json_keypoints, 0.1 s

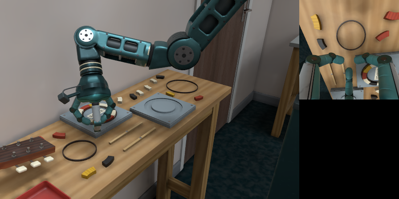R 410 277 65, 0 0 -100, 75 -66 0, 28, tips 0 -22 136, 19 11 137, -19 11 137. Base. Camera -85 801 508, 46 -77 -45, -85 -53 3
{"arm": {"points": [410.6, 277.5, 184.9, 392.4, 293.1, 64.9, 428.5, 261.7, 64.9], "thumb": [0.0, -22.3, 136.4], "index": [19.3, 11.1, 136.8], "middle": [-19.2, 11.1, 136.8]}, "base": [0.0, 0.0, 0.000]}

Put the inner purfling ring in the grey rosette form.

{"arm": {"points": [417.2, 285.1, 166.1, 398.9, 300.7, 46.1, 435.0, 269.3, 46.1], "thumb": [0.0, -21.9, 136.8], "index": [19.0, 10.8, 137.1], "middle": [-18.9, 11.0, 136.3]}, "base": [0.1, 0.0, 0.000]}
